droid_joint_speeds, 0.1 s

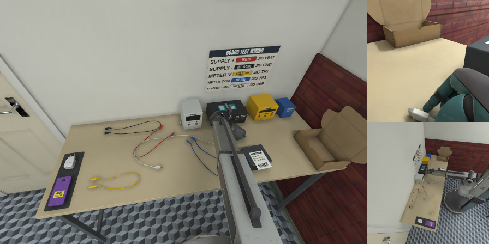R joints 2 73 231 -53 -83 160, 745 -200 14, 44 -46 -77, -72 -70 1, 6, tips 16 30 122, 15 65 123, 6 36 86, -8 31 78, -18 32 70. Torso joints 688. Base. Head 0 46. Camera 35 171 849, 69 0 -72, 0 -100 0

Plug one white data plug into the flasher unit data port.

[0.03, 0.03, 0.070, 0.10, -0.32, 0.22, 0.94, 0.000, 0.000, 0.000, 0.000, -0.012, 0.000, 0.000, 0.000, 0.000, 0.000, 0.000, 0.000, 0.000, 0.000, 0.000, 0.000, 0.000, 0.000, 0.00, 0.00, 0.00]
